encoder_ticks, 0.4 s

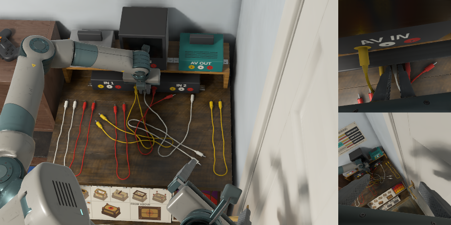R joints 35 137 30 125 -30 64 -126, 305 -222 677, 66 30 -69, 5 -93 -36, 128. L joints 89 45 -113 84 -106 63 -95, 713 398 36, 22 17 -96, 62 -78 0, 17. Torso joints 788. Base. Camera -41 -419 1527, 41 38 -83, 66 -75 -1
2441,3604,2395,3469,1705,2774,609,128,3055,2560,762,3004,838,2770,967,17,788,0,0,2048

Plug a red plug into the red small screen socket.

2442,3604,2394,3472,1705,2772,610,128,3144,2612,759,3111,870,2798,795,17,790,0,0,2048
